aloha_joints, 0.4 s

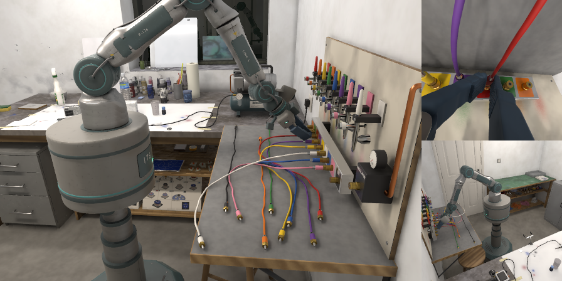R joints -10 50 103 -12 -18 28, 741 139 933, 69 18 -70, -1 97 24, 11. Torso joints 266. Base. Camera 545 -966 1363, -14 91 -38, 99 13 -4
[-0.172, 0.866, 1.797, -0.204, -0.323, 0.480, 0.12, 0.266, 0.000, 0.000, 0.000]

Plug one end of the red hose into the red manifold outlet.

[-0.171, 0.869, 1.786, -0.214, -0.308, 0.489, 0.31, 0.266, 0.000, 0.000, 0.000]
